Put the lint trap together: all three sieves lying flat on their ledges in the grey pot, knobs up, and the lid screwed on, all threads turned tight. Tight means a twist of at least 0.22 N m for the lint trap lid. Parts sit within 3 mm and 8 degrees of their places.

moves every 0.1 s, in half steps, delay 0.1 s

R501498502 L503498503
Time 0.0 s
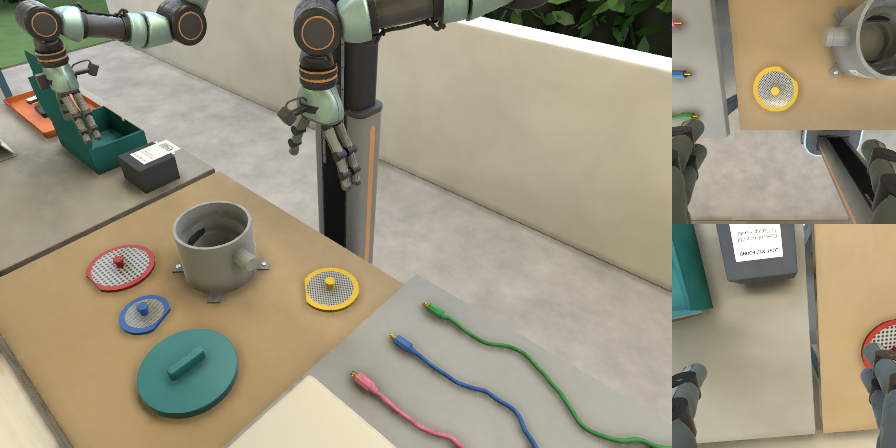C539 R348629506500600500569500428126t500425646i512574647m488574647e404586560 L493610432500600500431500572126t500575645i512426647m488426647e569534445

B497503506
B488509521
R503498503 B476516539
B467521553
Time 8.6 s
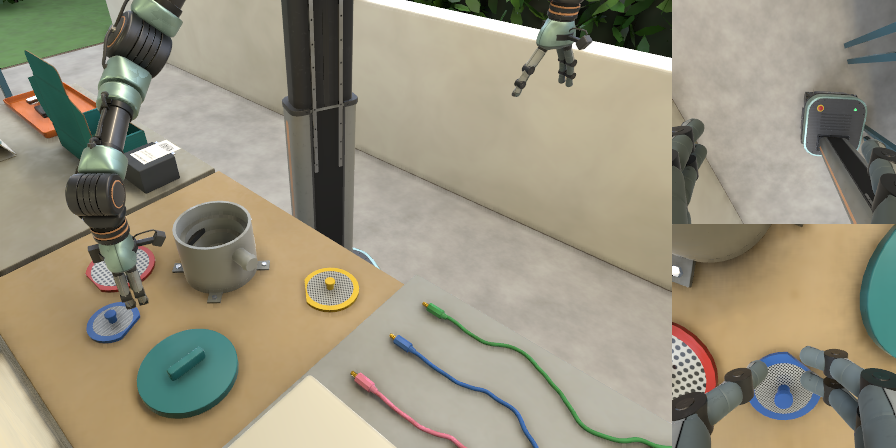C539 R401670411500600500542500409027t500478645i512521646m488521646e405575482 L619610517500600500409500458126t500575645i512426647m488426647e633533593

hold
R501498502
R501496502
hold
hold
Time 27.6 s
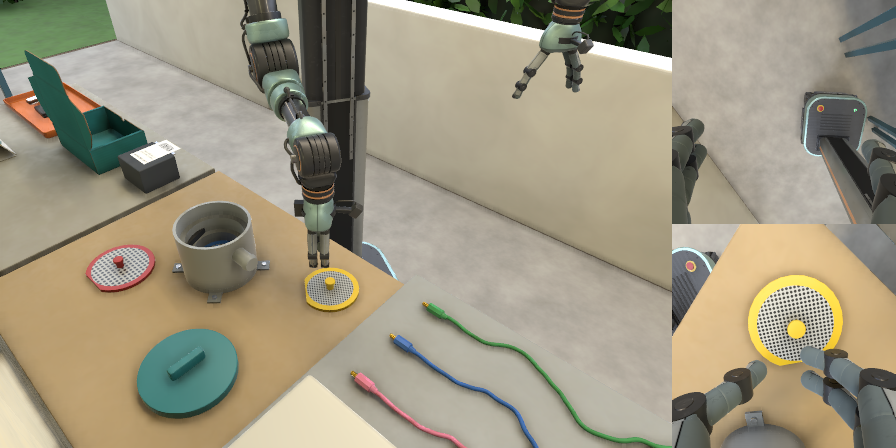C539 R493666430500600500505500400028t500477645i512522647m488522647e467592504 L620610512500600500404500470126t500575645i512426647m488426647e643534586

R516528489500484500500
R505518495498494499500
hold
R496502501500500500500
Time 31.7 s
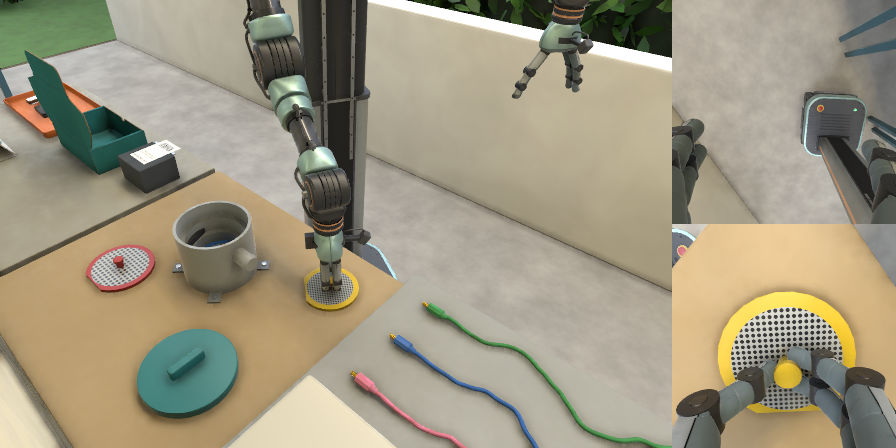C539 R495680429500600500513500401006t500488645i512511646m488510646e469589497 L620610512500600500404500470126t500575645i512426647m488426647e643534586

R489442505500506500500
R477426508500512500500
R466416512500516500500
R452410513500518500500
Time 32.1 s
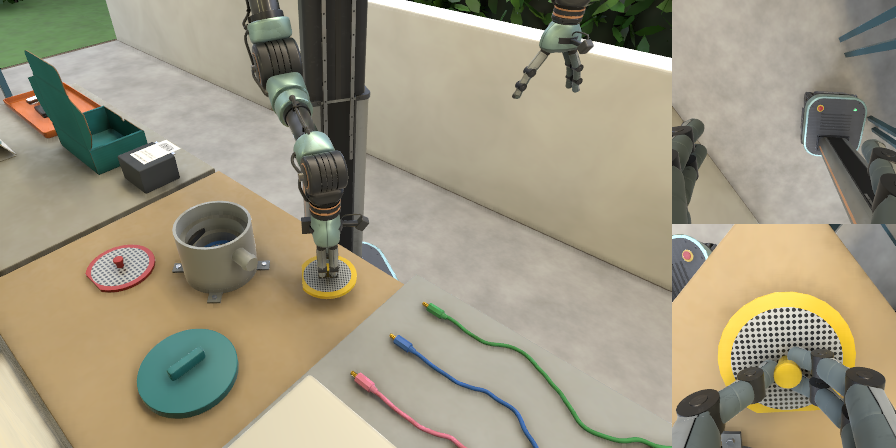C539 R492667430500600500507500400006t500488645i512511646m488510646e466592504 L620610512500600500404500470126t500575645i512426647m488426647e643534586

R440406517500520500500
R427416520500522500500
R413428524502522501500
R400448528502522501500
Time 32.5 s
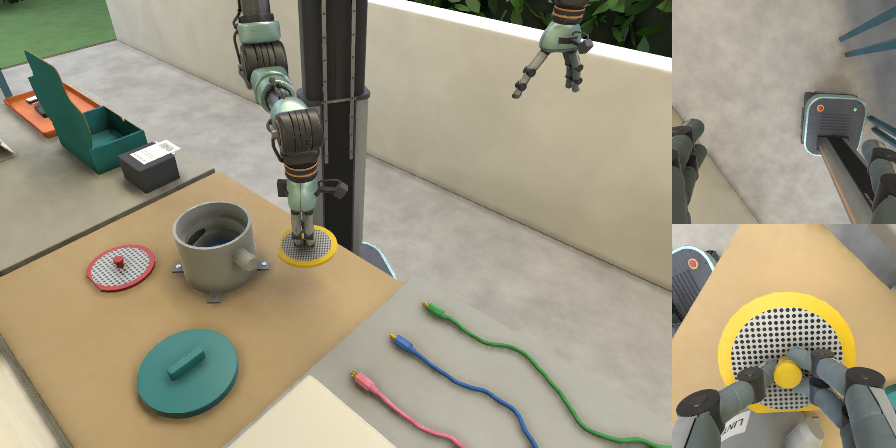C539 R480649433500600499492499400006t500488645i512511646m488510646e453595510 L620610512500600500404500470126t500575645i512426647m488426647e643534586

R391470532500522500500
R381486535500524500500
R379494536500524500500
R381500533500522500500
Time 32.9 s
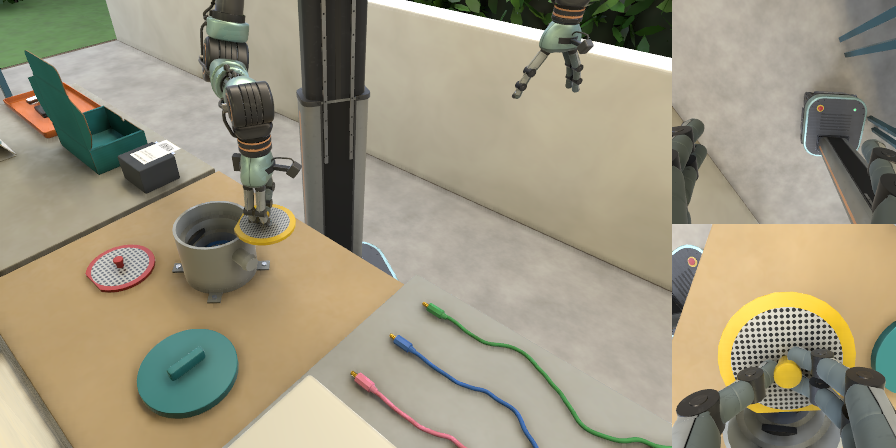C539 R457643440500600500475500403006t500488645i512511646m488510646e426591516 L620610512500600500404500470126t500575645i512426647m488426647e643534586

R393504532502520499500
R417508523502516499500
R440512517500512500500
R470514511
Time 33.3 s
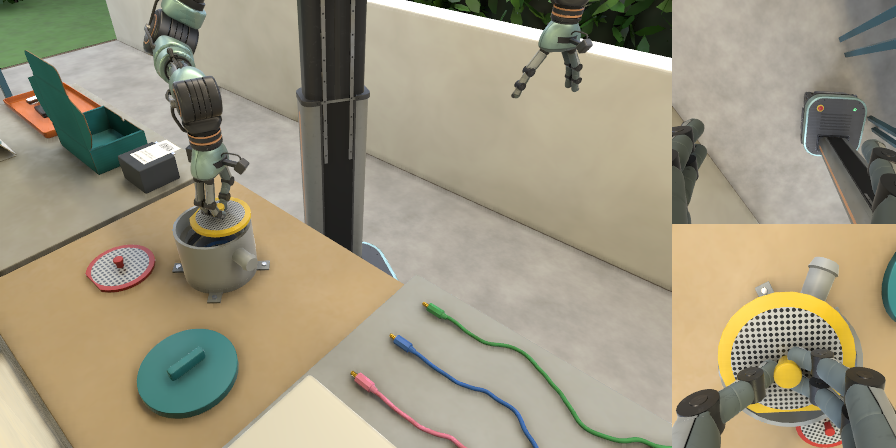C539 R437645446500600500463500407006t500488645i512511646m488510646e405580519 L619610512500600500404500470126t500575645i512426647m488426647e642534586

R489512505
R499506502
hold
hold
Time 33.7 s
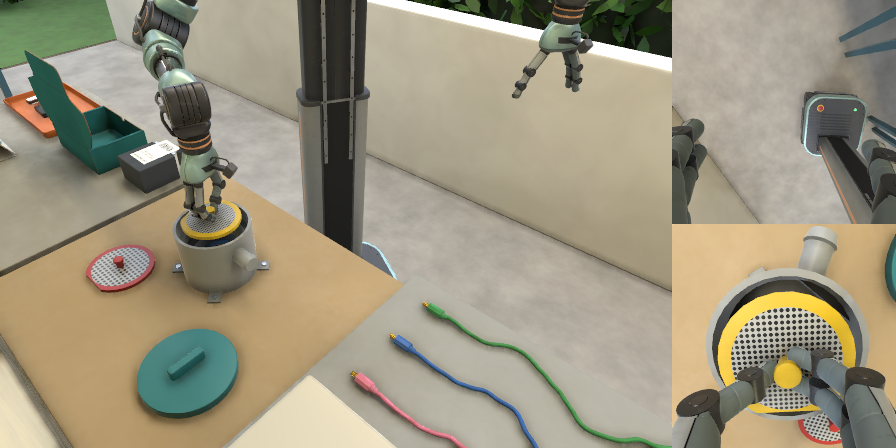C539 R434647446500600500461500408006t500488645i512511646m488510646e404579520 L620610512500600500404500470126t500575645i512426647m488426647e642534586

hold
hold
R499506502
R499514502
R501528502498500501500
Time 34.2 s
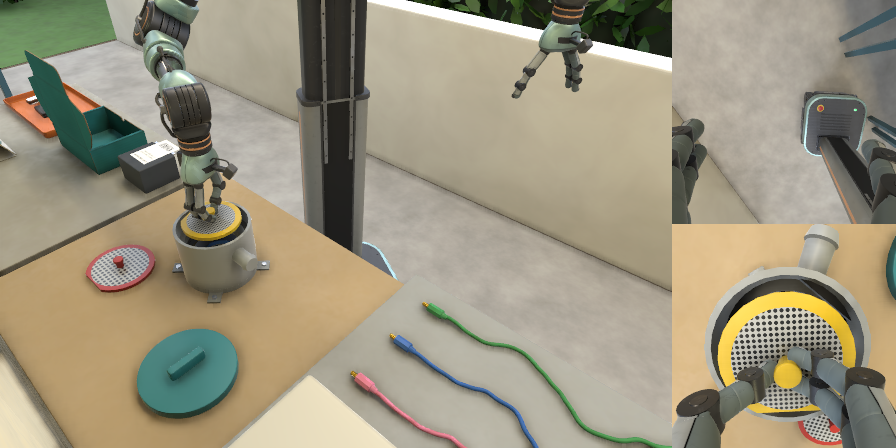C539 R434649447500600500461500408006t500488645i512511646m488510646e405580520 L620610512500600500404500470126t500575645i512426647m488426647e642534586

R500538500498500499500
R498542501
R498538501
R499532502
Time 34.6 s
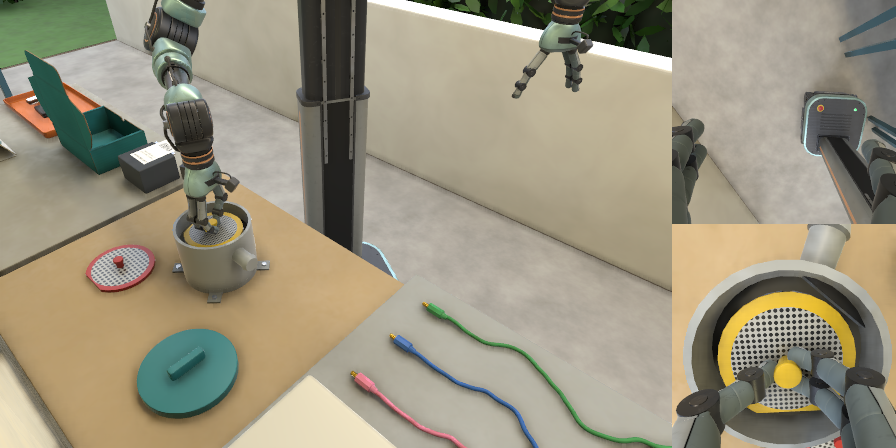C539 R434657446501600499461500408006t500488645i512511646m488510646e410583521 L620610512500600500404500470126t500575645i512426647m488426647e642534586

R501528502498500501500
R501524502
R501522502
R498518501
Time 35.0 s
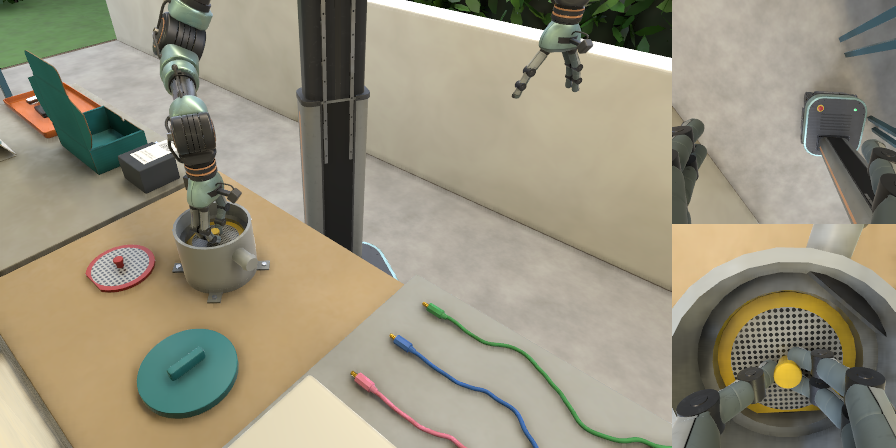C539 R434663446500600499461499408006t500488645i512511646m488510646e413586522 L620610512500600500404500470126t500575645i512426647m488426647e642534586

R499516502
R499510502
R498506501
R498502501
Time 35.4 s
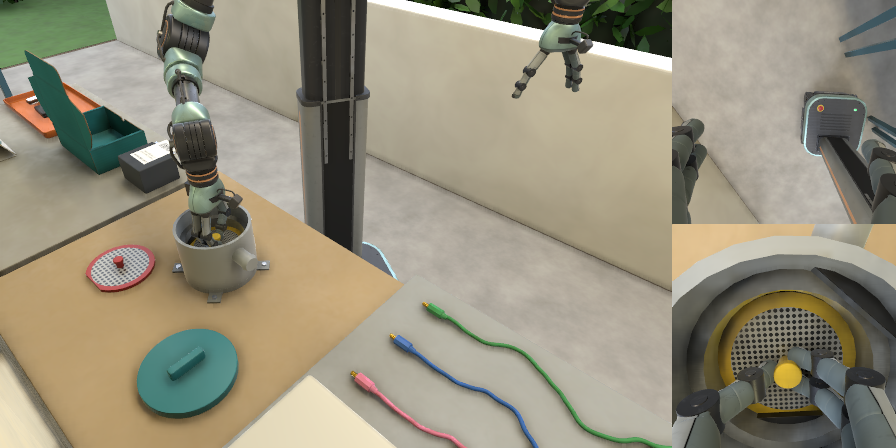C539 R434665446500600499461499408006t500488645i512511646m488510646e414586522 L620610512500600500404500470126t500575645i512426647m488426647e642534586

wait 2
Rt500506498i500495498m500496499
Rt500499500i500499500m500499500
Rt500498500i500502500m500501500
Rt500497500i500503500m500503500
Rt500496500i500504500m500504500
Rt500491500i500509500m500510500
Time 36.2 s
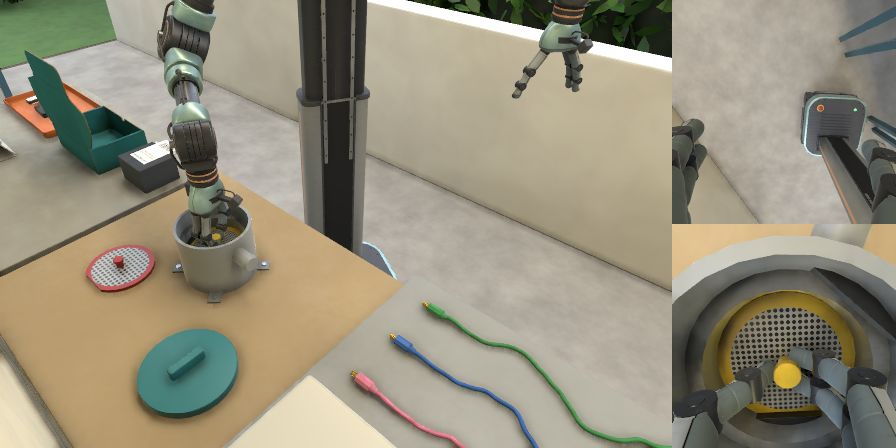C539 R434665446500600498461499408010t500486645i512513646m488511646e414586522 L620610512500600500404500470126t500575645i512426647m488426647e642534586

Rt500490501i500510500m500512500
Rt500490501i500509500m500511500
Rt500492501m500505500
Ri500501500m500500501
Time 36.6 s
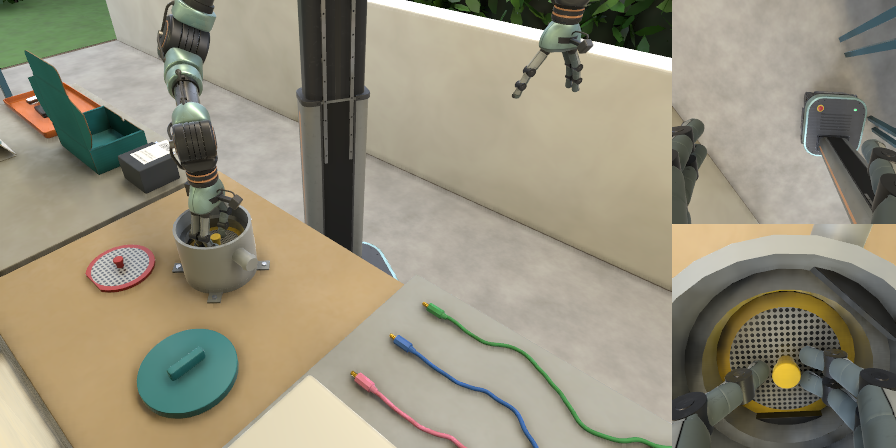C539 R434665446500600499461499408029t500477645i512523646m488523646e414586522 L620610512500600500404500470126t500575645i512426647m488426647e642534586

Ri500498500
R498498501t500497501m500498500
R498488501502500499500t500499500i500499500
R498472499t500507498i500496499m500495498
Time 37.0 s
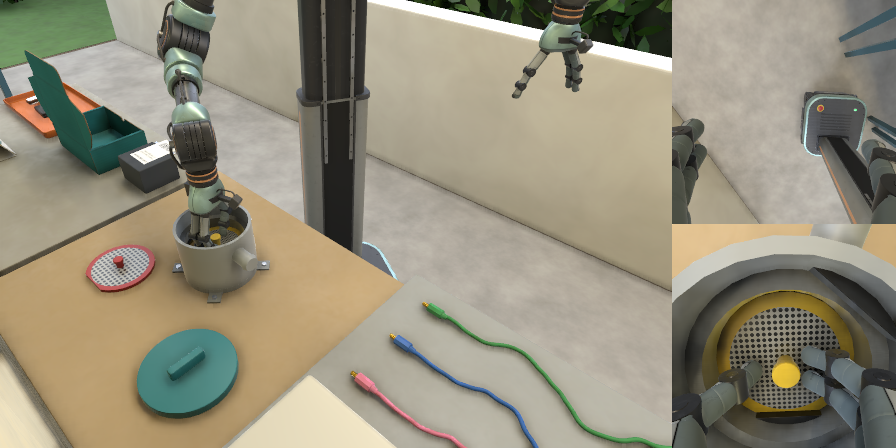C539 R434665446500600499461499408033t500473646i512522646m488522647e414586521 L620610512500600500404500470126t500575645i512426647m488426647e642534586

R493450496502502499500t500512497i500493498m500492498
R485428500502506499500t500513496i500492497m500491497
R467422501501514502500t500498501i500501501m500502501
R442436502500526500500t500494503i500505502m500506502
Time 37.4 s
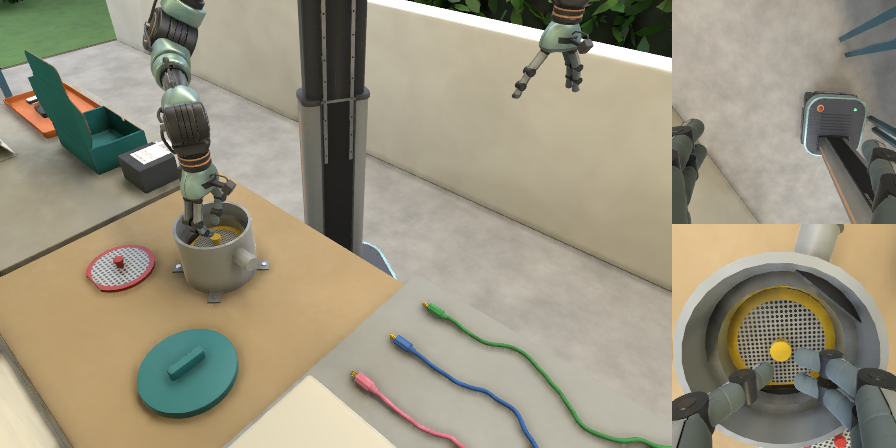C539 R431652446500600500457500410015t500484643i512516644m488515644e405580520 L620610512500600500404500470126t500575645i512426647m488426647e642534586

R415456501500536500500
R394480500500542500500t500498501
R384502499500546500500
R386522501499546498500
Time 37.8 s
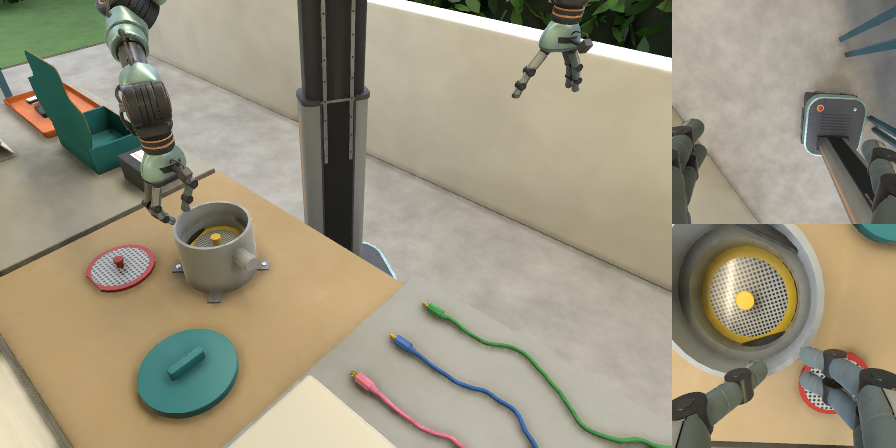C539 R411647446500600500433500426027t500478645i512521646m488521647e388561517 L619610512500600500404500471126t500575645i512426647m488426647e642534586

R394538500499544498500
R399554501500544500500
R409562500501542502500
R418564502501540502500
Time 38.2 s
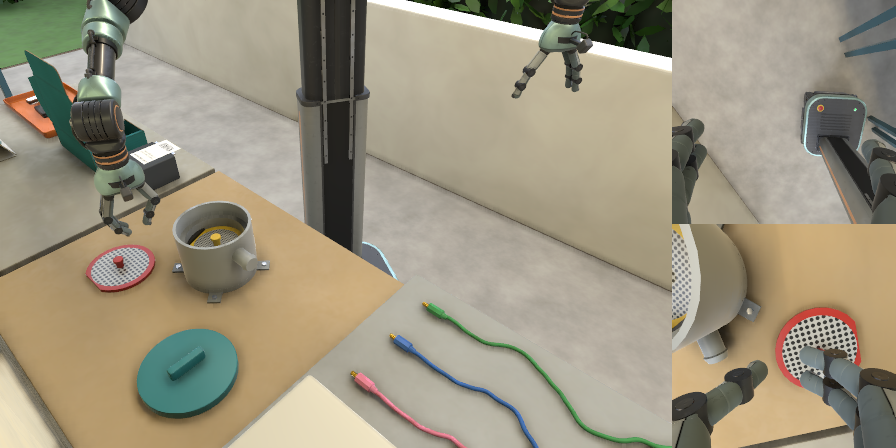C539 R390657445501600500413501450027t500478645i512521646m488521647e388562516 L620610512500600500404500470126t500575645i512426647m488426647e642534586

R430560501498534501500
R449554502498524501500
R469540502499514502500
R488526503501506502500
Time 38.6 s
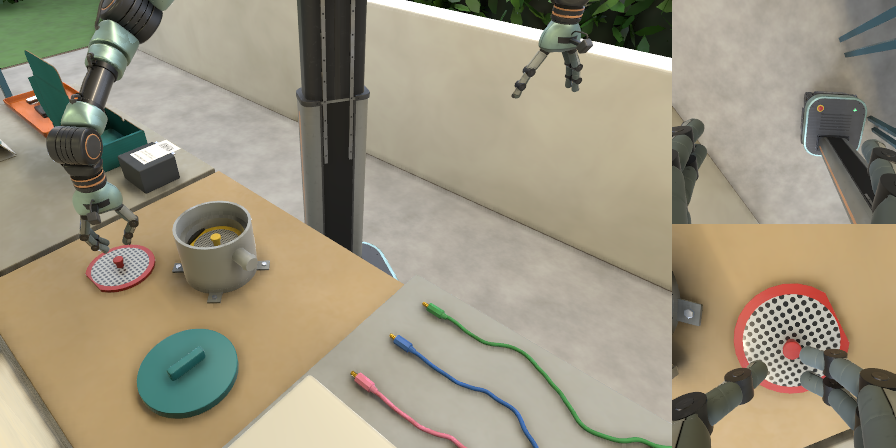C539 R378669445501600500405501468027t500478645i512521646m488521647e395569512 L619610512500600500404500470126t500575645i512426647m488426647e642534586

R497514503
hold
hold
hold
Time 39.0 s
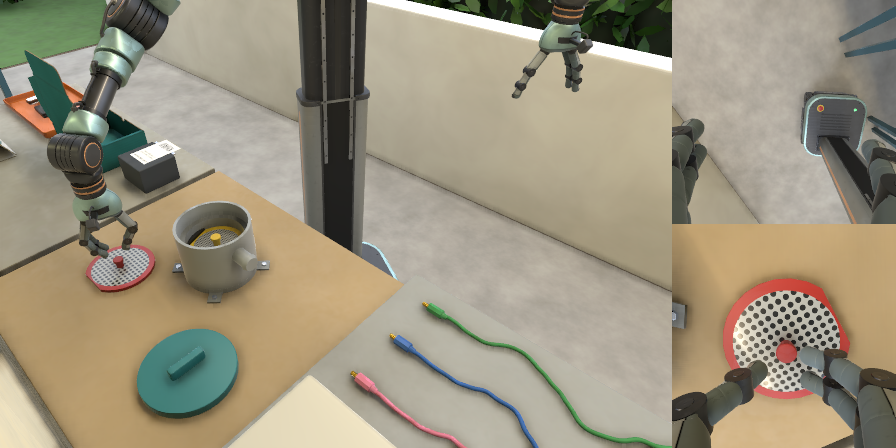C539 R378671446500600500405500468027t500478645i512521646m488521647e397570511 L620610512500600500404500470126t500575645i512426647m488426647e642534586

hold
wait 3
R502504501
R502514501
R502526499
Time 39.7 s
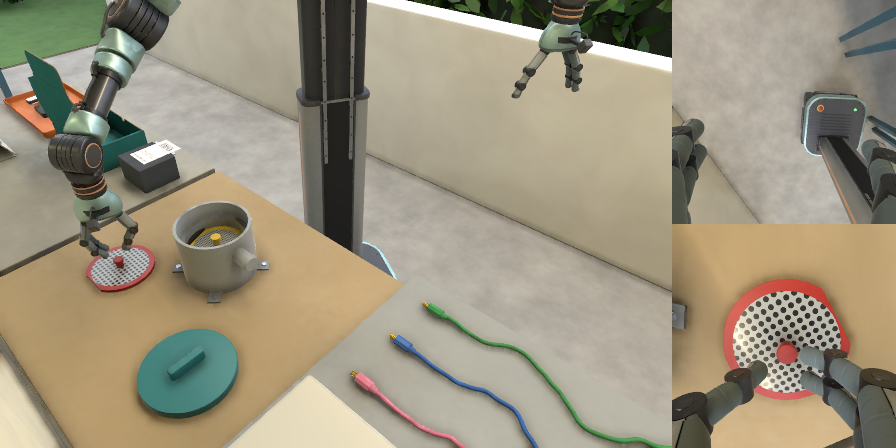C539 R378672445500600500405500468027t500478645i512521646m488521647e398571510 L620610512500600500404500470126t500575645i512426647m488426647e642534586

R500532500498500501500
R501532502
R499528502
R501520502
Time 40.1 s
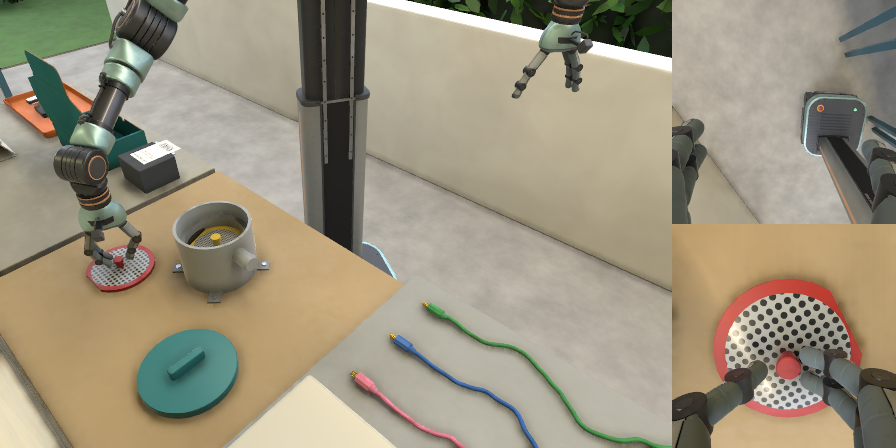C539 R378679445500600500405500468027t500478645i512521646m488521647e403575506 L620610512500600500404500470126t500575645i512426647m488426647e642534586

R501512502
R501506502
hold
hold
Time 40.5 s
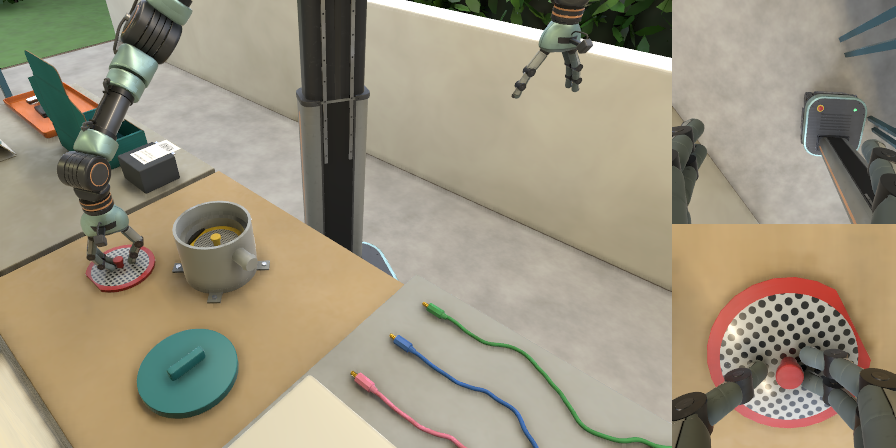C539 R378681445500600500405500468027t500478645i512521646m488521647e405576505 L620610512500600500404500470126t500575645i512426647m488426647e642534586

hold
Rt500505500i500495500m500495500
hold
Ri500495500m500495500
Rt500505500i500495500m500495500
Ri500495500m500495500
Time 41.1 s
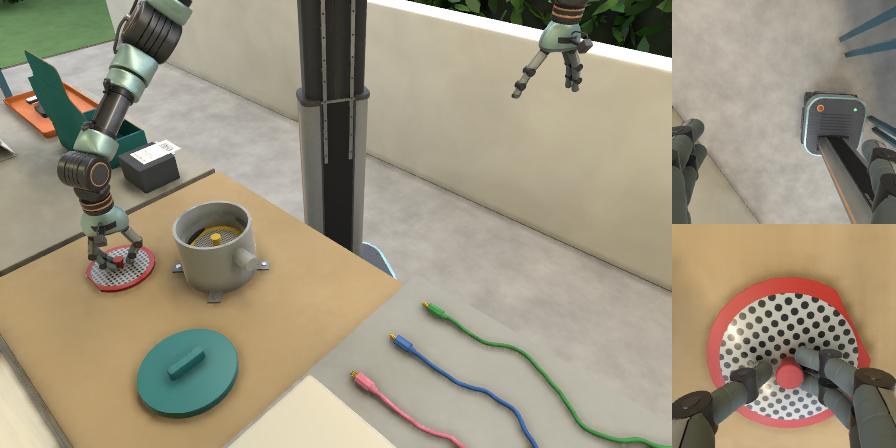C539 R378681445500600500405500468017t500482645i512516647m488516647e405576505 L620610512500600500404500470126t500575645i512426647m488426647e642534586

Rt500505500i500495500m500495500
Rt500505500i500495500m500495500
Rt500501500i500499500m500499500
Rt500505498i500497498m500496498
Rt500509495i500493496m500492496
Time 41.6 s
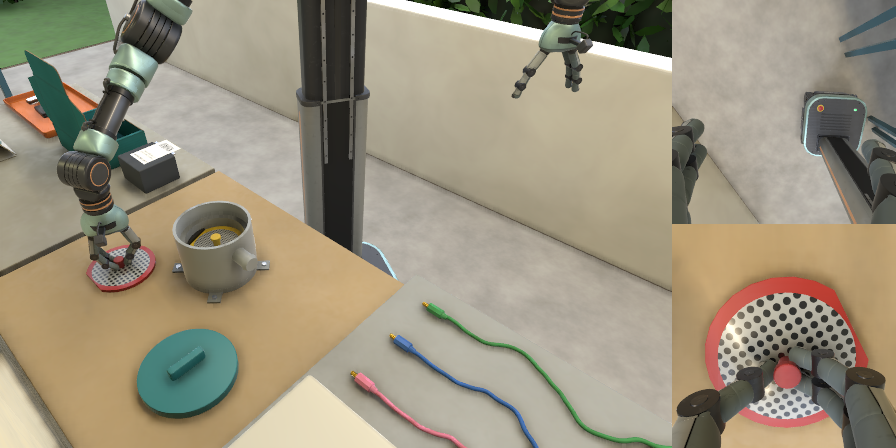C539 R378681445500600500405500468009t500487646i512512646m488512647e405576505 L620610512500600500404500470126t500575645i512426647m488426647e642534586

Rt500513494i500490496m500490496
hold
R501492502
R501486502
R498470501500496500500
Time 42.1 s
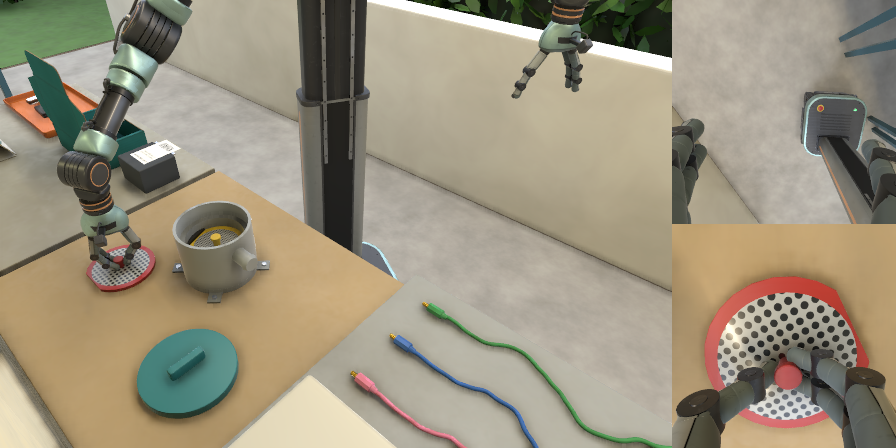C539 R378680445500600500405500468006t500488645i512511646m488511646e404575506 L620610512500600500404500470126t500575645i512426647m488426647e642534586

R500450500500490500500
R504428499500482500500
R506412500500472500500
R514400498500460500500
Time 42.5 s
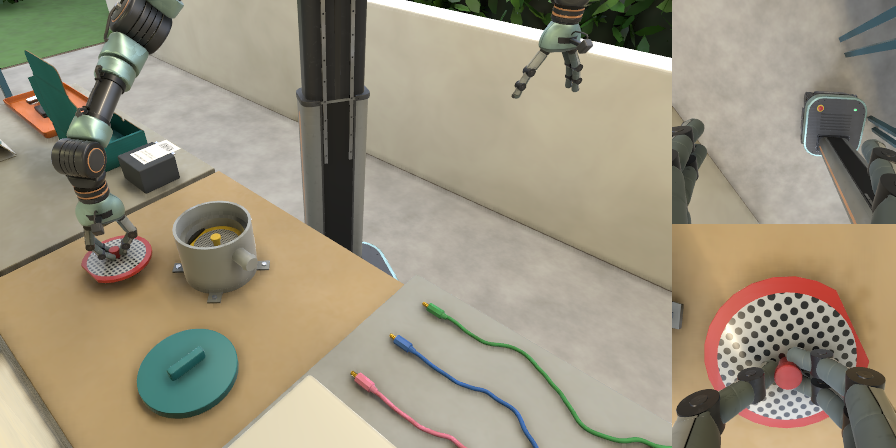C539 R379669445500600500409499459006t500488645i512511646m488511646e394568512 L619610512500600500404500470126t500575645i512426647m488426647e642534586

R523392494500452500500
R545404490501450498500
R568420483501448498500
R591446483502446499500
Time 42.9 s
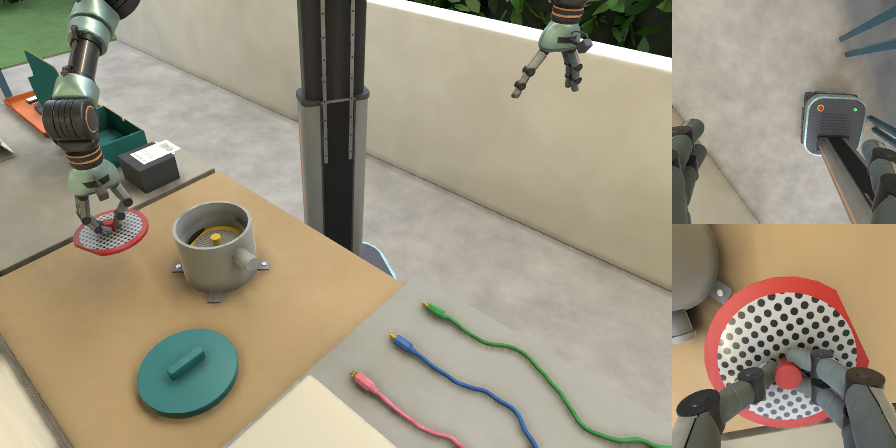C539 R386649443500600500428500431006t500488645i512511646m488511646e383552513 L619610512500600500404500471126t500575645i512426647m488426647e642534586

R608468486500448500500
R621486495499448498500
R624494505499446498500
R621498516500448500500
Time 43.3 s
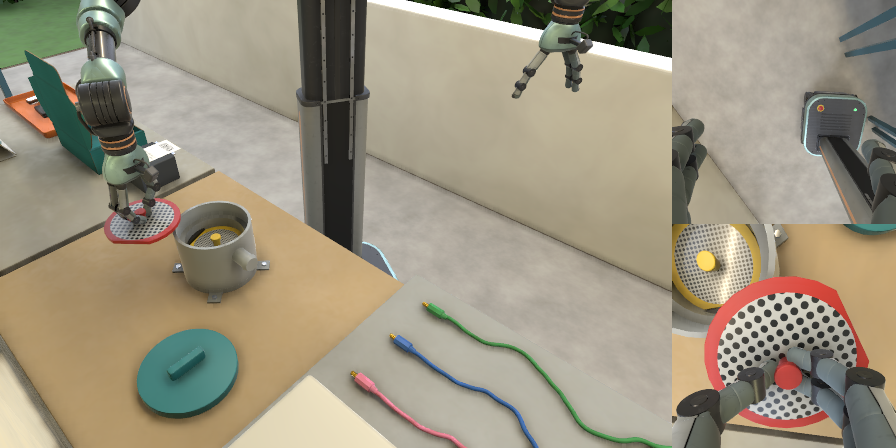C539 R408643440500600500458500409006t500488645i512511646m488511646e389562514 L620610512500600500404500470126t500575645i512426647m488426647e643534586

R615500526500450500500
R595506530500458500500
R572512526500468500500
R542514517502480499500
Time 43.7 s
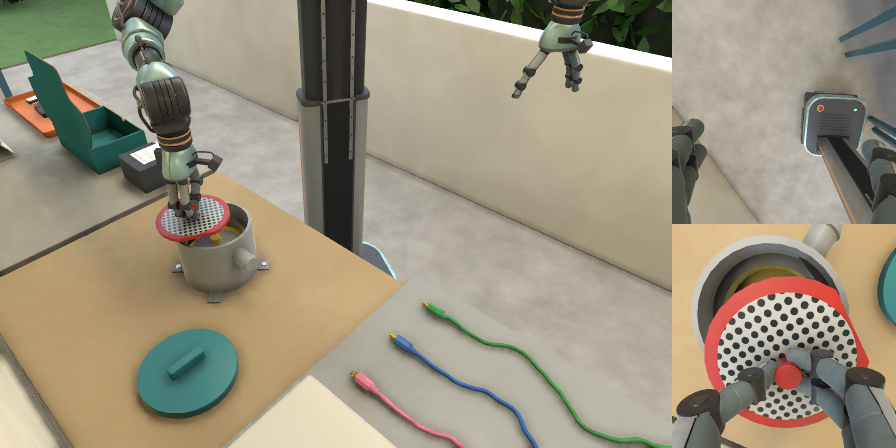C539 R430644445499600500490500400006t500488645i512511646m488511646e401577518 L620610512500600500404500470126t500575645i512426647m488426647e643534586

R519514509
R503510503499498498500
hold
hold
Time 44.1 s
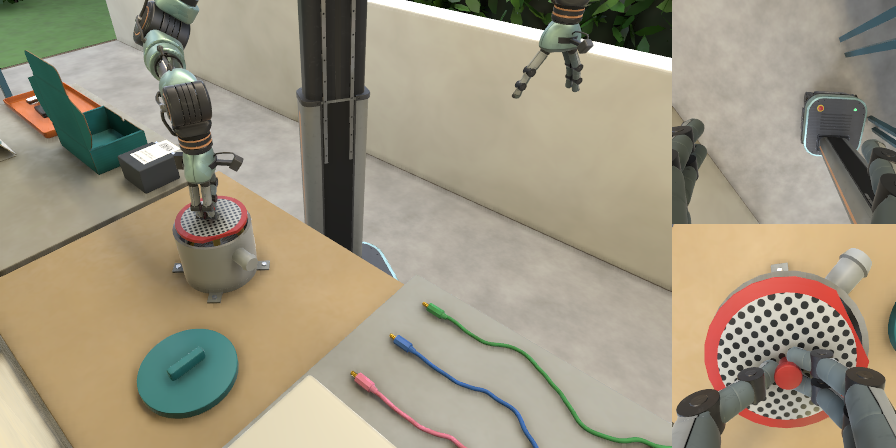C539 R434647446500600500497500400006t500488645i512511646m488511646e404579520 L620610512500600500404500471126t500575645i512426647m488426647e642534586

hold
hold
hold
R499500502498498501500
R499504502498496501500
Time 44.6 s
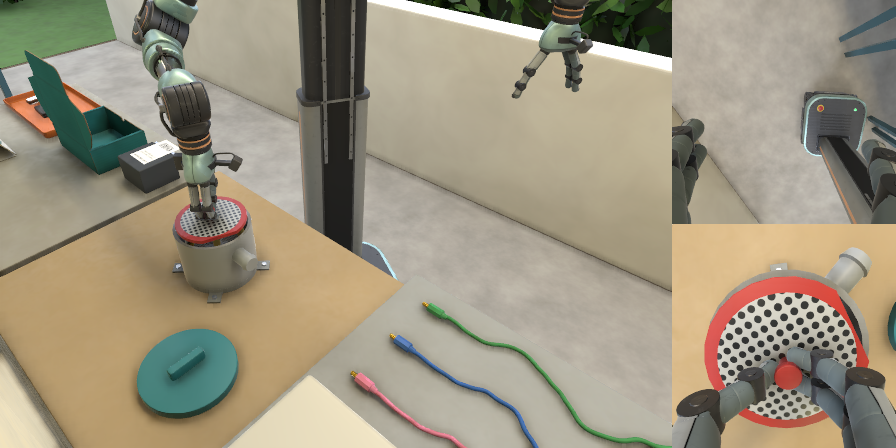C539 R434647446500600500497500400006t500488645i512511646m488511646e404579520 L620610512500600500404500470126t500575645i512426647m488426647e642534586

R499508502498496501500
R499514502
R499518502
R501522502
